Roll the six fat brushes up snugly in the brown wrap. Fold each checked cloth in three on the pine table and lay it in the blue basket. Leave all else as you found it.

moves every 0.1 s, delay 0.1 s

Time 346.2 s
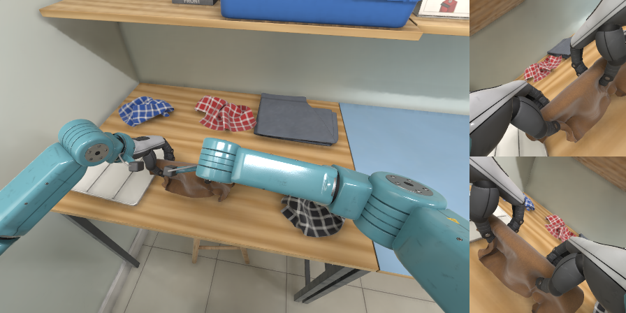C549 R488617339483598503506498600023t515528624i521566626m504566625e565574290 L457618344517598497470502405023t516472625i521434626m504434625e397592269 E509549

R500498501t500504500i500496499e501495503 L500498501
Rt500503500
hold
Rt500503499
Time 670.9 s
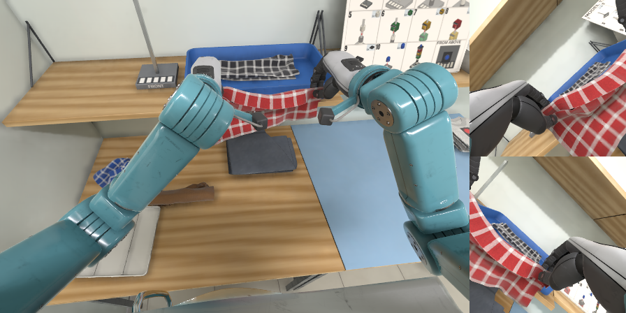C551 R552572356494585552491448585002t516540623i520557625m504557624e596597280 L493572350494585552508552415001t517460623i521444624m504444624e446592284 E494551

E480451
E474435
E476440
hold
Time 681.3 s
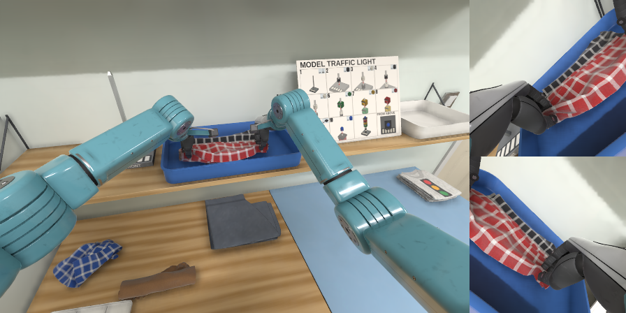C534 R527593401498599510478489597002t516539624i521556625m505556625e565577315 L469593388498599510522511403001t517460623i521444624m504444624e441553295 E487534

R499506503 L500506502e509496502
R500504502499500500500 L500504502499500500500e506498500
Le504499501
R500502500
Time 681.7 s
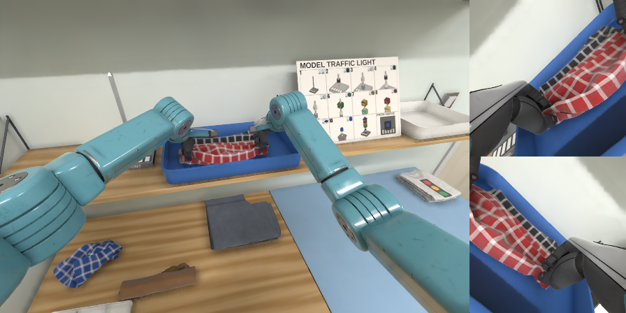C534 R526595402498600508478491597002t516539624i521556625m505556625e564577315 L469596389498600508522508403001t517460623i521444624m504444624e444552295 E487534

L500500501
hold
hold
hold
R501501499499500500500t501514495i500491497m500497498 L500500499499500500500t500489496i499508497m501502499
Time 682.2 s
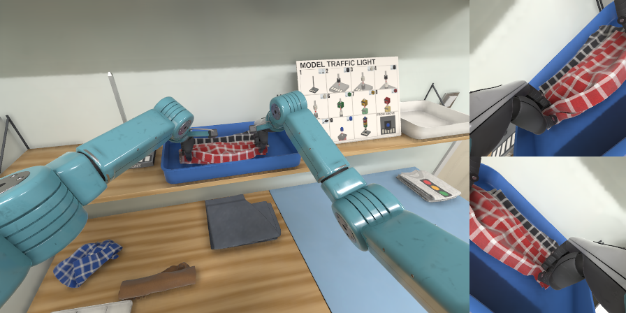C534 R526595402498600508478491597002t516539624i521556625m505556625e564577315 L469596389498600508522508403001t517460623i521444624m504444624e444552295 E487534

R501501498t500502498i500500499m500504499 L500499497t499500499i500499499m501496500
R502500497t499489500i500511500m500512500 L501499496t498512501i500489501m500489501e493495501
R502500497499500500500t499485500i500514500m500513500 L500500496t498517502i500486501m500487501
R502500497t499484501i500514501m500511501 L499499496499500500500i500488501
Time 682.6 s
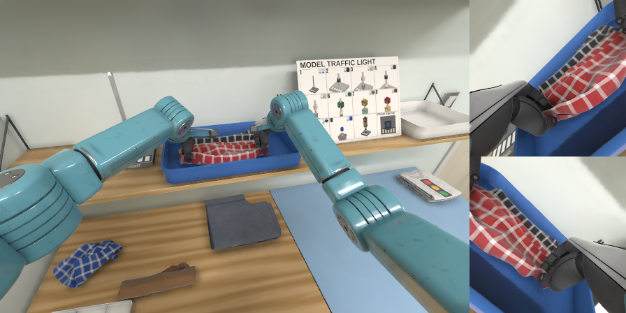C534 R527595401498600507478493597024t516528624i521567625m504568625e565577315 L469595387498600507522507403025t515472624i521433625m504432625e441550295 E487534

R501499497t499492501i500507501m500505501 L500499496
R501499496499500499500i500502500 L501499496i500499500
R502499497 L500500497
R502499497 L499500497499499500500
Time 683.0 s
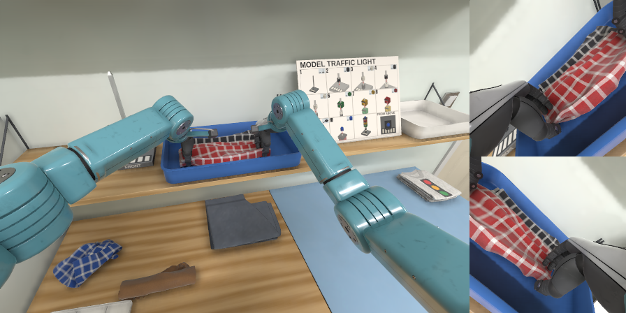C534 R528595399499600506478494597033t515523625i521571625m504571626e565578315 L469595386498600506522507403032t515477625i521430625m504430625e439550295 E487534

R501500497 L500500496
R501500498 L501499497
hold
hold
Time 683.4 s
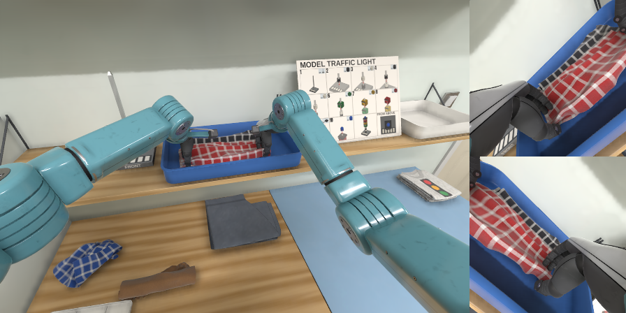C534 R528595398499600506478494597033t515523625i521571625m504571626e566578314 L469595385498600506523506403032t515477625i521430625m504430625e438550295 E487534

hold
R500497500 L500497500
R500494500 L500494500
R500489500 L500489500501500500500
R500485500501500501500 L500486501
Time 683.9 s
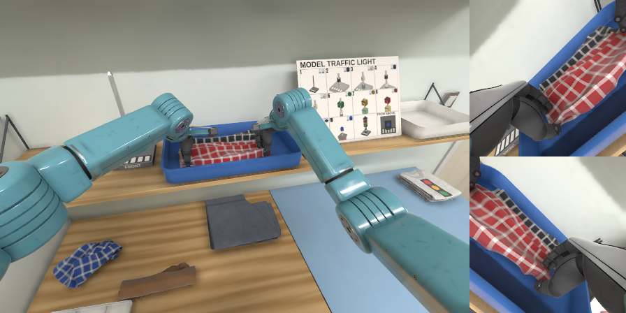C534 R528592398499600506478494597033t515523625i521571625m504571626e566577315 L469591385498600506523507403032t515477625i521430625m504430625e438549295 E487534

R499482501502501501500 L499482502502501500500
R500481502503501501500 L500481502504501501500
R499480503504500501500 L499480502505500501500
R499480503505500501500 L499480503505500501500
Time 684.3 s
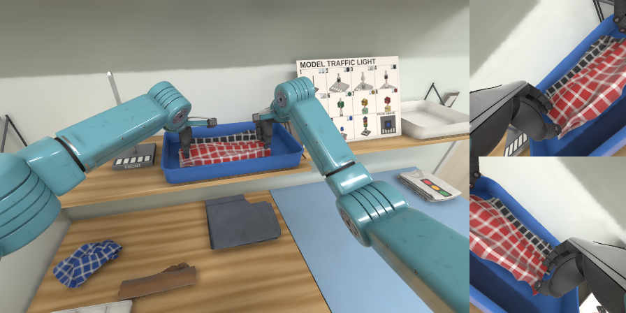C534 R528583400497599511478488597033t515523625i521571625m504571626e566574316 L469583386497599512522512403032t515477625i521430625m504430625e436546294 E487534

R499480503506500501500 L499480504506500501500
R500480504506500501500 L500481504506500501500
R499482504506500501500 L499483504506500501500
R499485504506500502500 L499485504505500501500
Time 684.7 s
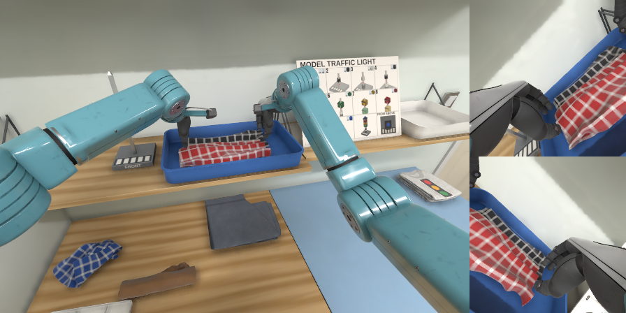C534 R527575401496598520479479596033t515523625i521571625m504571626e566573317 L468575388496598521521521405032t515477625i521430625m504430625e435544294 E487534

R499489503504500501500 L499489503504500501500
R500493502503500501500 L500492502503500501500e498494499
R500496501
R500499500
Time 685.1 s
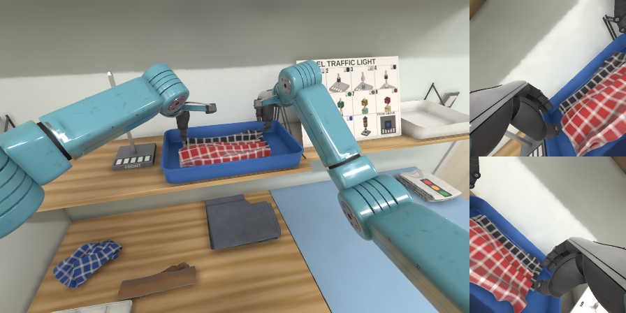C534 R527572402494597524479476595033t515523625i521571625m504571626e566572317 L468572389495597524521525405032t515477625i521430625m504430625e434542294 E487534

hold
hold
R500503500499500499500t500505500i500495500m500495500 L500503499499500500500t500495500i500504500m500505500
R501506500498499499500 L500506498498500500500
R502510499497499499500t500502500i500498500m500498500 L500510497497500499500t500497500i501500500m500501500
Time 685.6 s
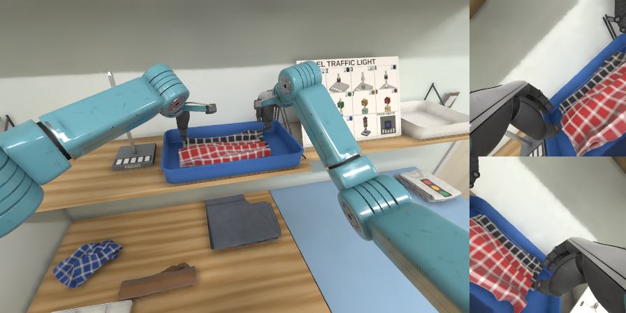C534 R527574402495597522478478595025t515527625i521567625m504567626e566572317 L468574388495597522521523405025t515473625i521433625m504434625e434542294 E487534

R503514499495499499500t501506499i500498499m500498499 L501513497496500499500t501493498i500503499m500502499
R503517499494498499500t500501500i500499500 L501516496494500499500t500499500i500502500m500501500
R504519500494498498500m500499500 L501518495493500499500t500496499m500502500
R504520500494498498500 L500519495493500498500t500493498i500504499m500503499
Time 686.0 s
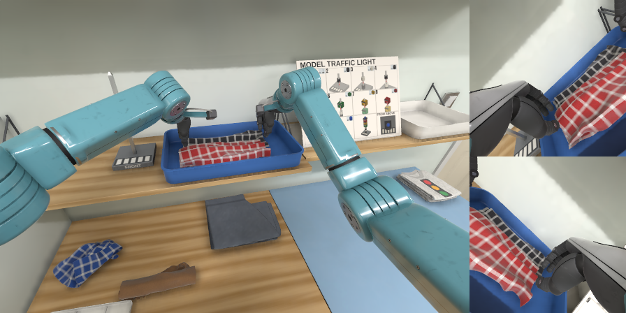C534 R529582402497599513475486596022t515529625i521566625m504566625e566573317 L469581386497599513522514403020t515470624i521435625m504435625e435545294 E487534

R504520499494498498500 L500519495494500498500t500501500i500500501m499500500
R503518499494499499500 L500517495495500499500t500504501m500499500
R503516499495499499500 L500515495495500499500i500498501
R502511499496499499500 L500511497496500499500
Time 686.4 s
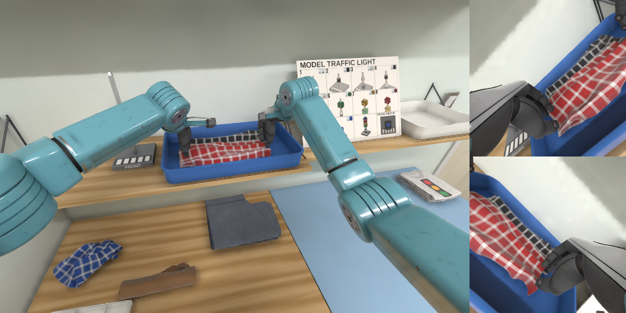C534 R530589401498600505473494596022t515528625i521566625m504566625e566573316 L468588384499600506522506403022t515471624i521435626m504435625e436548294 E487534

R502508500497499499500 L500508498497500500500
hold
R500501500
L500500500
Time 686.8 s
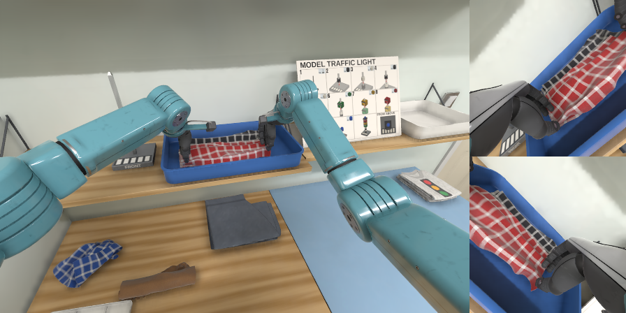C534 R531591401499600503473496596022t515528625i521566625m504566625e566573317 L469590383499600504522504402022t515472624i521435626m504434625e437548295 E487534

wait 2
R500502500 L500502500
R500504500 L500504500
R500505500 L500506499
R500506500 L500506499
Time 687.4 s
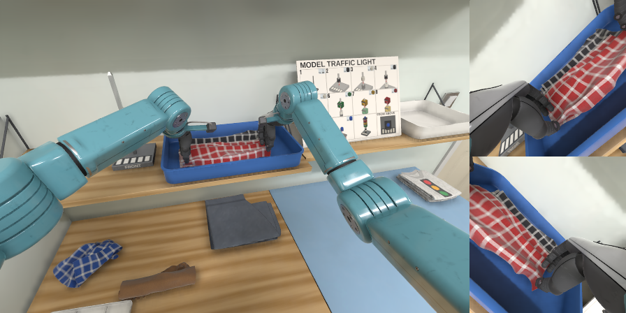C534 R531592401499600503473496596022t515528625i521566625m504566625e566574316 L469591383499600504522504402022t515472624i521435626m504434625e437549294 E487534

R501506500 L500506500
R501506500 L500505500
R500506500 L501506499500499499500
R500506500 L501506499
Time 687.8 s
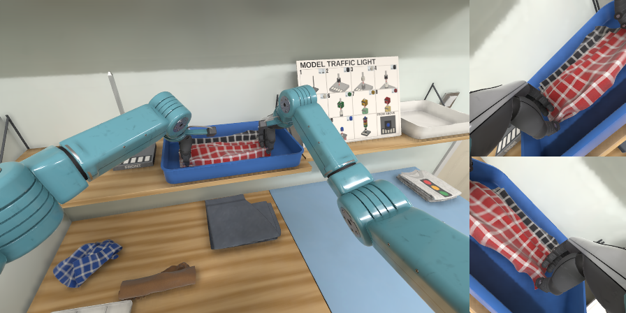C534 R531594401499600504473496596022t515528625i521566625m504566625e566575316 L469593383499600504522504403022t515472624i521435626m504434625e436551294 E487534

R500506500 L500506499500500500500
R500506500 L500506500
R500505500 L500505500
R500505500 L500505500
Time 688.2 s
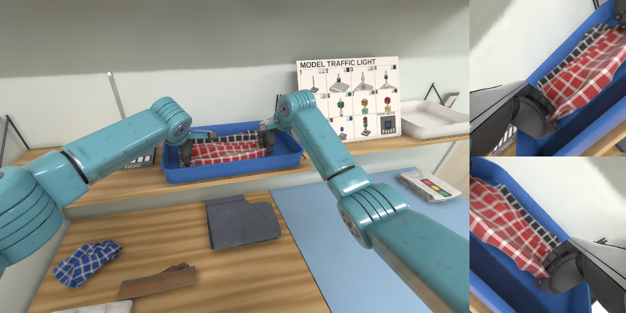C534 R531597401499600504473496596022t515528625i521566625m504566625e566576315 L469596383499600504522504403022t515472624i521435626m504434625e436552294 E487534

R500504500 L500504500
hold
R500502500500501500500
hold
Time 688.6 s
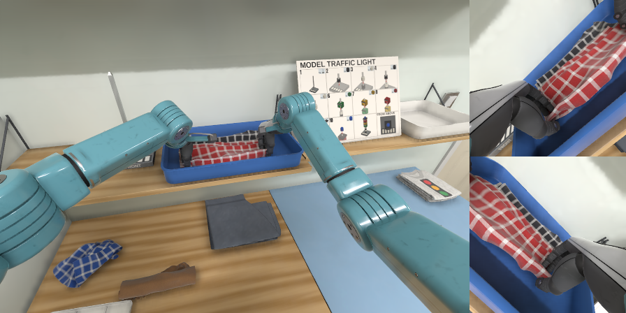C534 R531598401499600504473496596022t515528625i521566625m504566625e566577315 L469597383499600504522504403022t515472624i521435626m504434625e436553294 E487534

R500501500
hold
Rt500501500m500499500 Lt500499500i500502500
Rt500504499i500499500 Lt500497499i500503499
Rt501510498i500495499m500497499 Lt501493499i500505499m500502500
Rt501515495i500490497m500495498 Lt500499500i500502500m499500500
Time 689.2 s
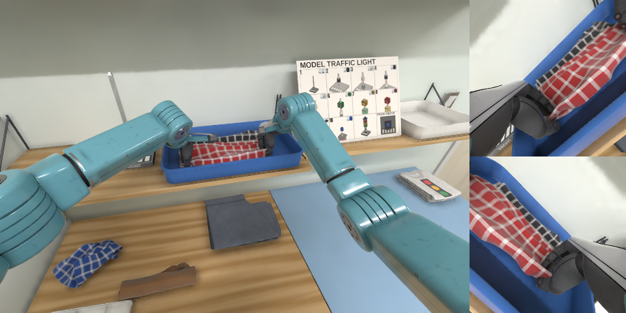C534 R531598401499600504473496596015t516534624i521563625m505564625e566577315 L469597383499600504522504403016t516468624i521438625m504435625e436553294 E487534

Rt501514496m500495498 Lt500496499i500503499m500501499
Rt501512496i499491497m500495498 Lt501490497i500507498m500504499
Rm500497499 Lt501484494i499511496m501506498
Rt501508497 Lt501487496
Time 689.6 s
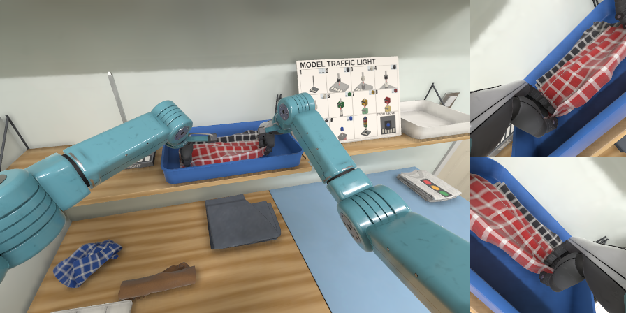C534 R531598401499600504473496596003t515541621i521559623m505559623e566577315 L469597383499600504522504403003t516460621i521444623m504439624e436553294 E487534

Ri500493498m500497500 Lm500503499
hold
Rt502508497i500492498 Lt501492497i500507498m500502500
Rt502509497m500497499
Ri499491498 Lt501491497i500508498m500502500
Rm500497499 Li500508497m500503499
Rt501510496 Lt501490497i500509497
Rt502511496i500491497m500496499
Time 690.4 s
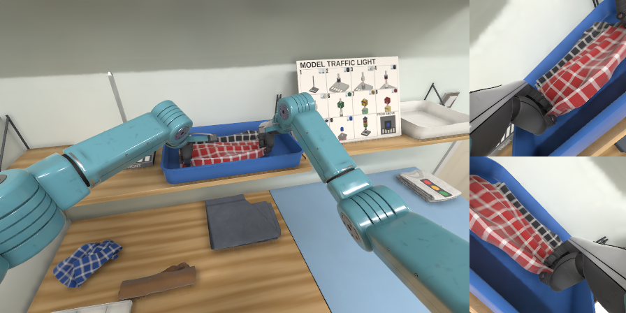C534 R531598401499600504473496596002t515541622i521558625m504557624e566577315 L469597383499600504522504403000t516459622i521444625m504443624e436553294 E487534

Li499509497
Lt500489496i499510497m500503500
Rt502512496
Ri499490497 Lm500503499
Lt501487495i499510496m500504498
Rm500496498
Rt502512495 Lm500503499
Li499511496
Rm500496499
Ri500489496
R500499500 L500498500
R500496500t502513495 L500495500m500503499
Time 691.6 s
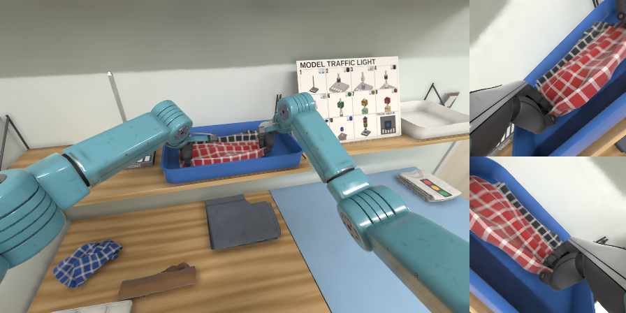C534 R531597401499600504474496596001t516541622i521558625m504556624e566577315 L469597383499600504522504403000t516459623i521445625m504444624e436552294 E487534

R500491500501500500500 L501491501501500500500
R499485500503501501500m500496498 L501486502503500500500
R499481501504501501500 L500481503504500501500e497489500
R499478502505501501500 L500479504505500502500e497487500
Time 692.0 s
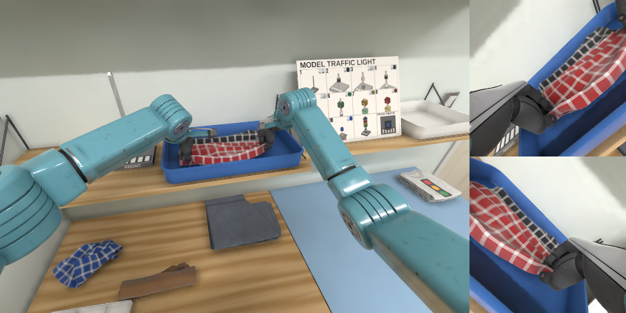C534 R530591401498600508474492596001t516541622i521558625m504556624e567576315 L469590384498600508522509403000t516459623i521445625m504444624e436550294 E487534

R500477503506501501500 L499478505506500502500
R500477503507501502500 L499478506507500501500
R499477504508501502500 L499477506507500501500
R499478504508501502500 L499478506507500502500
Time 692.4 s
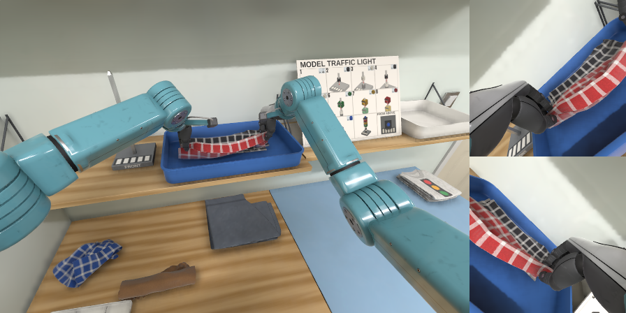C534 R530582403496598517476482595001t516541622i521558625m504556624e567575316 L469582386496599517522517404000t516459623i521445625m504444624e434545294 E487534

R499477504507501502500 L500478506508500502500
R499478503507501502500 L500478506508500502500
R499479503507501501500 L499480506507500501500
R500481503507500501500 L499482506506500501500
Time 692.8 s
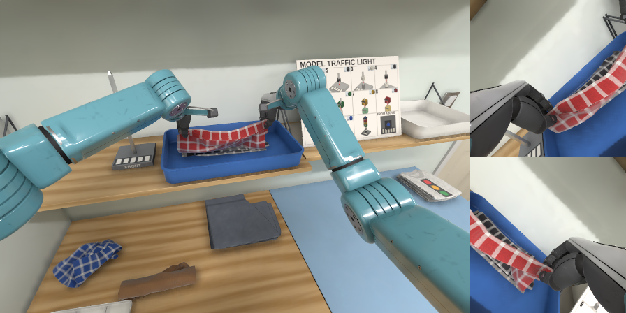C534 R530573405494596527478472593001t516541622i522558625m504556624e568573316 L468572389494596528522528407000t516459623i521445625m504444624e433542294 E487534

R500485503506500501500e504496501 L499486504505500501500
R500490502504500501500 L500490503504500501500
R499494501502500501500 L500494502
R499498500
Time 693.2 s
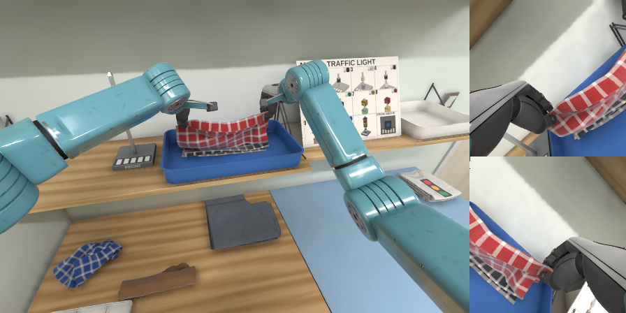C534 R530568406493594533478466591001t516541622i522558625m504556624e569573317 L468568391493594533521534408000t516459623i521445625m504444624e433541294 E487534

hold
hold
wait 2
R500496499501500500500 L500496499502500501500
R500490499503500501500 L500491499504500501500
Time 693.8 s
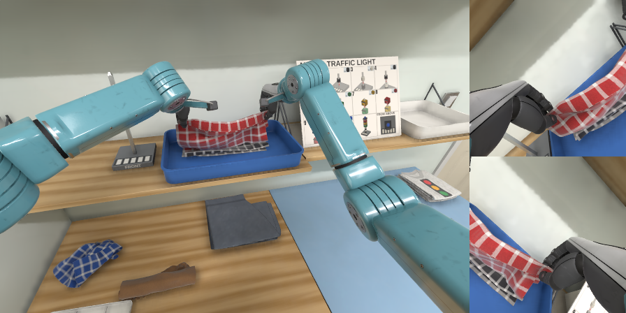C534 R529567405492594535479465591001t516541622i522558625m504556624e569573317 L468566391492593535521536409000t516459623i521445625m504444624e433541294 E487534

R501483498506501502500 L500483498506500501500
R502477497509501502500 L501477497509500502500
R502472496510500502500 L501471497511500503500e491490498
R502470494511500503500 L501470495511500503500e491487497
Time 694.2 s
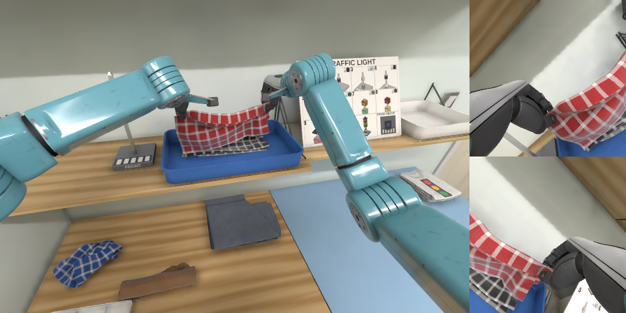C534 R530558405490589545480454587001t516541622i522558625m504556624e570573316 L468558390490589545520546414000t516459623i521445625m504444624e430538293 E487534

R502472491510500503500 L502473492510500502500
R503477487509500502500 L504478487509500502500
R504485481507500501500 L504484481507500502500
R506491476504500501500 L505490476504500501500
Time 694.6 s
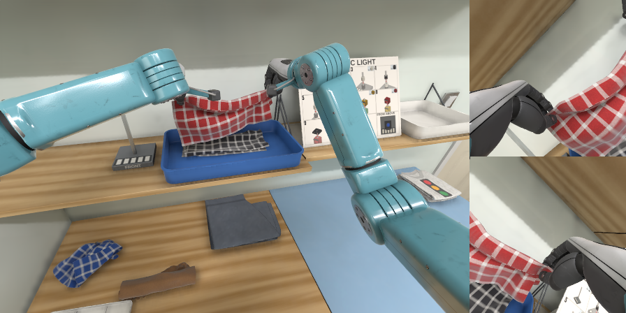C534 R531548400487582556482442580001t516541622i522558625m504556624e573575315 L469548385487581557518558421000t516459623i521445625m504444624e425535291 E487534

R507495471502500501500 L507496471502500500500
R507498468502500501500 L508499468502500500500e487497495
R507501467 L508501467
R508501467501500500500 L507501467501500501500
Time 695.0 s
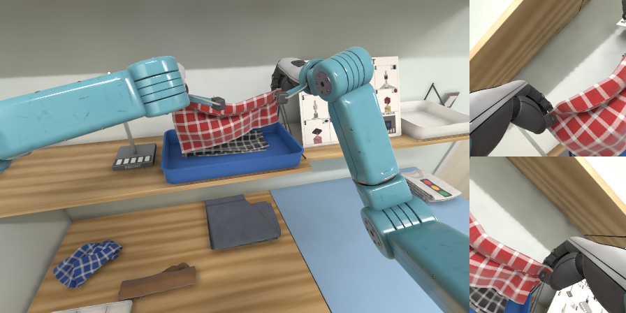C534 R535546385486579559483439578001t516541622i522558625m504556624e578581311 L473547371487579560518561423000t516459623i521445625m504444624e419534289 E487534

R507501467 L507501467
R507501468501500500500 L507501468501500500500
R507501468 L507501468e497497498
R507503469 L507503470e497495498
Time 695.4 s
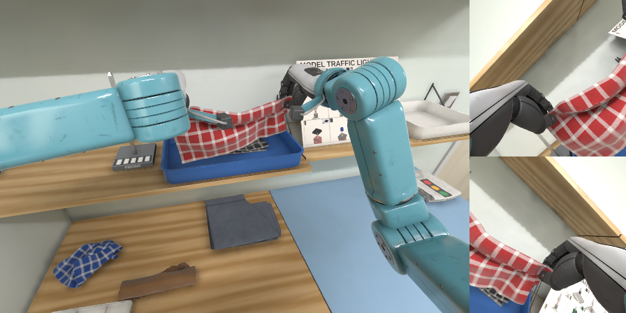C534 R537546373486578561483438576000t516541622i522558625m504556624e583585308 L476547358487578561517562424000t516459623i521445625m504444624e417534288 E487534

R507508473 L506508473
R506513478499500500500 L505514478
R504521483498500499500 L504522483498500500500
R502526487497500499500 L503526487497500500500
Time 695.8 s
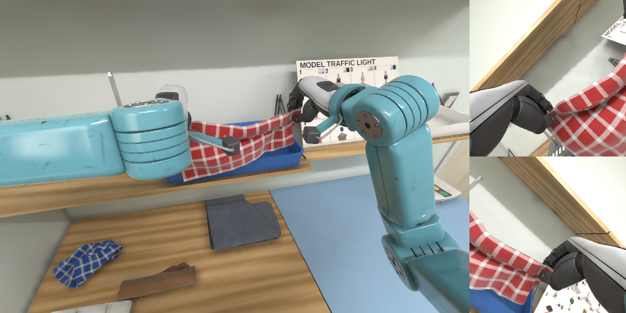C534 R540552363487579560483439577000t516541622i522558625m504556624e587591302 L478552349487579560517562423000t516459623i521445625m504444624e416536288 E487534

R502530490496500500500 L503530490496500500500
R502532492496500500500 L502532492496500499500e500514501
R502532493496500499500e510516479 L502532493496500499500e500513501
R501532494496500498500 L501532495496500499500e501515501
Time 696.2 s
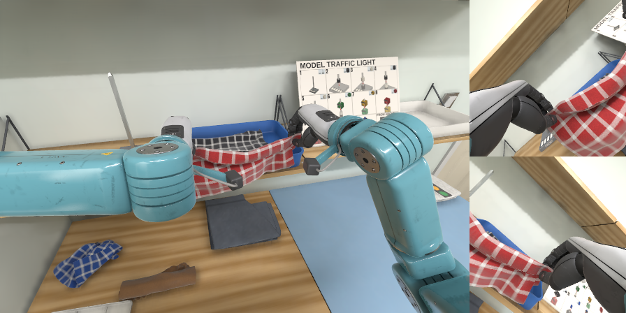C534 R541567358487583555482444581001t516541622i522558625m504556624e590598293 L479568344487582555518557420000t516459623i521445625m504444624e416542289 E487534

R500534497496500499500 L501534497496500499500e502518501
R500533499496500499500 L501532498496500499500e500517500
R500533498495500499500 L500533498495500499500e499517499
R500533498495500499500 L500533499495500499500e500517499
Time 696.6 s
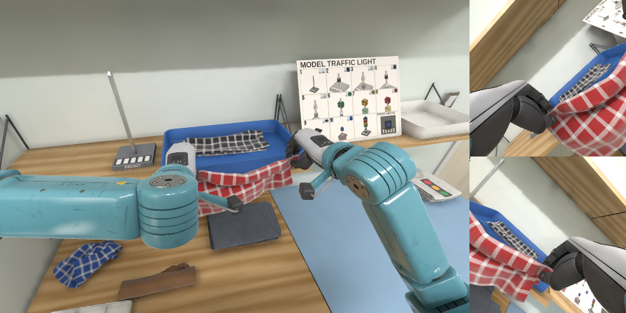C534 R541580357489586550481449584001t516541622i522558625m504556624e593604285 L479580343489585551519552417000t516459623i521445625m504444624e416550289 E487534

R500533500496500499500 L500533500496500499500e500516499
R500533500496500499500 L500533500496500499500e502515499
R501530500496500499500 L500530499496500499500
R500526499497500499500 L500526499496500499500
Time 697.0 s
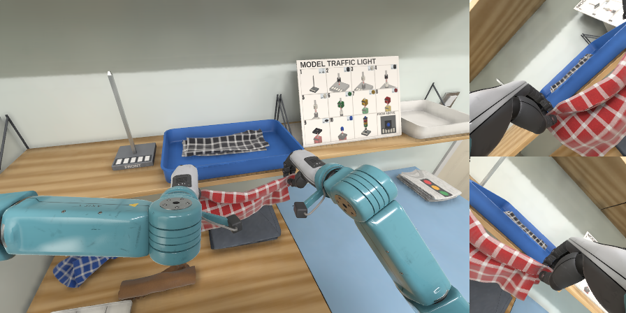C534 R541594357490589545481454587001t516541622i522558625m504556624e594607277 L479594343490589545519546414000t516459623i521445625m504444624e417556288 E487534

R500520499498500500500 L500519500
R500513499498500500500 L500513500498500500500
R500506500
R500502500 L500502500
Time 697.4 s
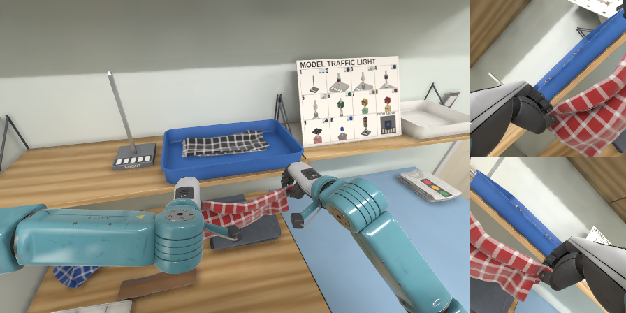C534 R541600356490590542480457588001t516541622i522558625m504556624e595609274 L479600342490590542520544412000t516459623i521445625m504444624e417559288 E487534

hold
hold
hold
hold
R500505500e498506500 L500505500e499523496
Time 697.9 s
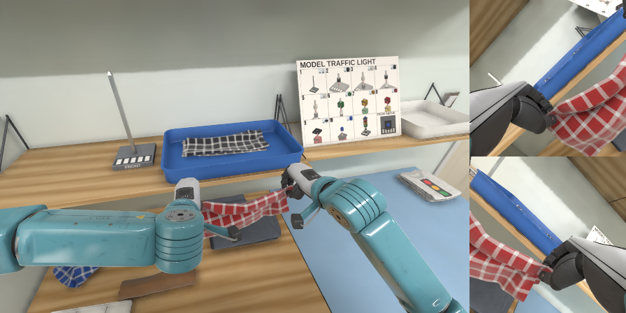C534 R541600356490590542480457588001t516541622i522558625m504556624e595609274 L479600343490590543520544412000t516459623i521445625m504444624e417559288 E487534

R500512500e495515499 L500512500e499550490
R500520501e494523498 L499521500e502566487
R500526501e494526496 L499526501e505568485
R500527500e495526496 L500526500e507563486
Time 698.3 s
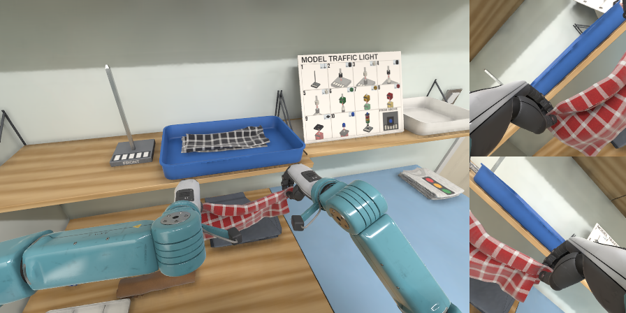C534 R541602355490590542480457588001t516541622i522558625m504556624e593611272 L480602341490590542520543412000t516459623i521445625m504444624e418577282 E487534

R500523500e496525498 L500523500e508554488
R500521500e496524500 L500521500e508548490
R500521500e496524501 L500521500e510547490
R500520500e496524501 L500520500e514550487
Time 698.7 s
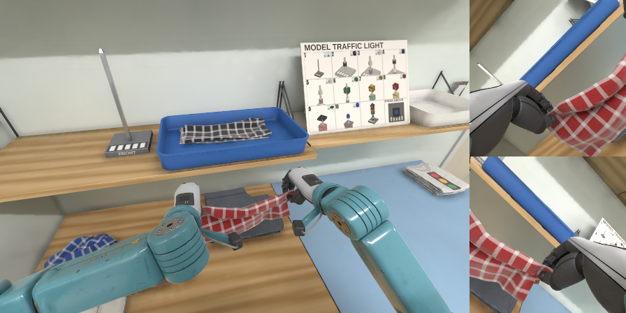C534 R542602354490590542480457588001t516541622i522558625m504556624e592612269 L480602340490590542520543412000t516459623i521445625m504444624e422590275 E487534

R500516500e495523503 L500517500e517549486
R500509500e495518505 L500509499e520542486
Re496508503 Le516526489
R500499499 L500500500
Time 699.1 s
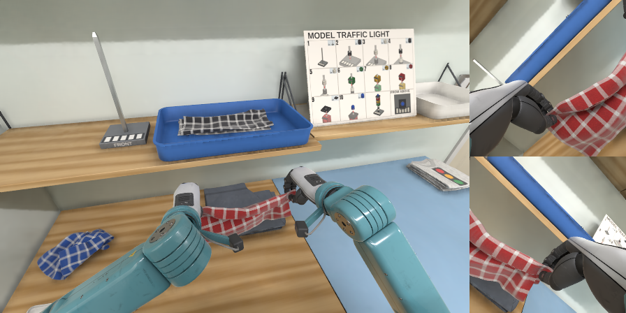C534 R542599352490590542480457588001t516541622i522558625m504556624e590613269 L480599338490590542519543412000t516459623i521445625m504444624e430600268 E487534

hold
hold
hold
hold
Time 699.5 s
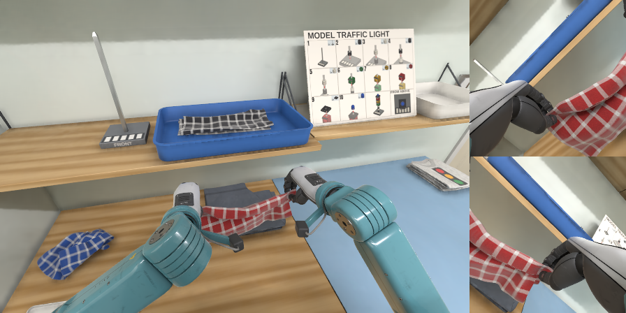C534 R542600352490590542480457588001t516541622i522558625m504556624e590613269 L480600338490590542519544412000t516459623i521445625m504444624e431601268 E487534

E493501
E474506
E444513
E411521
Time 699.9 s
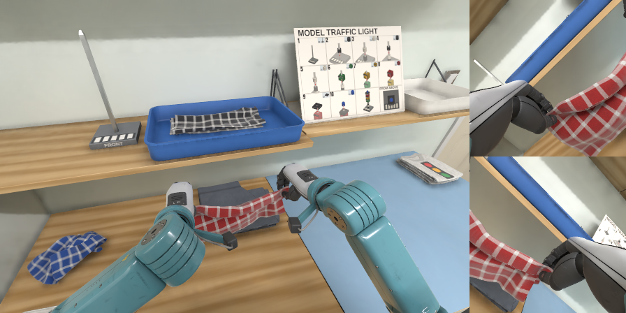C536 R524599356484590540468457584001t516541622i522558625m504556624e584612281 L465599334484590541532544416000t516459623i521445625m504444624e426600257 E479536

E383527
E363532
E353535
E353535
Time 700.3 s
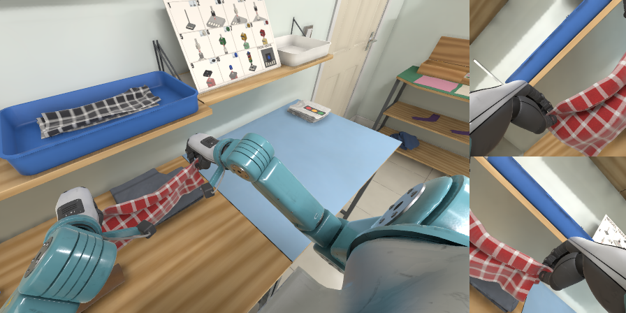C544 R450597346464590525426457551001t516541622i522558625m504556624e542609318 L414597294464590525574544449000t516459623i521445625m504444624e425597209 E445544

E364532
E386527
E416519
E451511
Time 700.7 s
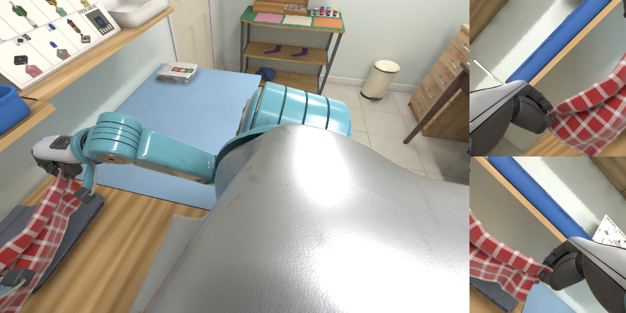C550 R406595312457590507411457514001t516541622i522558625m504556624e501608326 L396595249457590506589544486000t516459623i521445625m504444624e443596177 E419551

hold
hold
hold
hold
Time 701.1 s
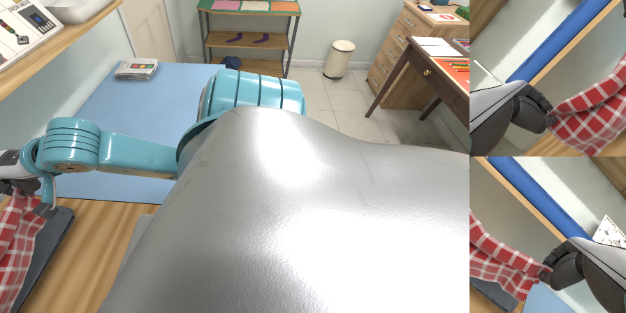C551 R400594304457590503410457507001t516541622i522558625m504556624e494607326 L395595241457590503590544493000t516459623i521445625m504444624e448595173 E414552

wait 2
E501500
E514501
E537503
E568505
E598507
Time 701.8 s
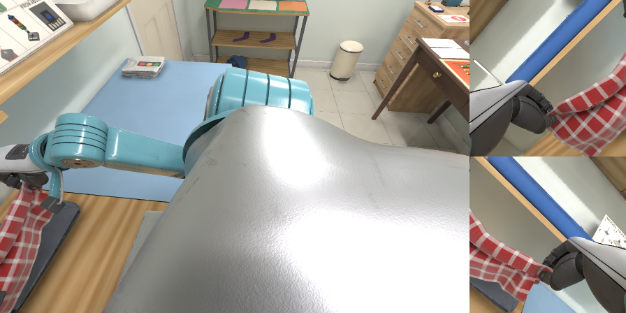C552 R411594317458590509412457519001t516541622i522558625m504556624e506607326 L397594256457590509588544481000t516459623i521445625m504444624e440595181 E422552

E624508
E643509
E654510
E655510
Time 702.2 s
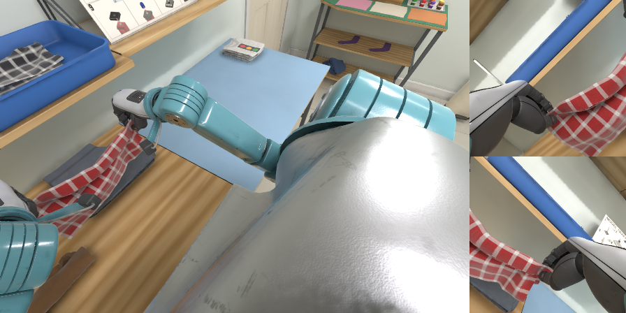C554 R463594353467590528432457559001t516541622i522558625m504556624e551607315 L422594305467590528568544441000t516459623i521445625m504444624e423595219 E451554

E648510
E632509
E609507
E579505
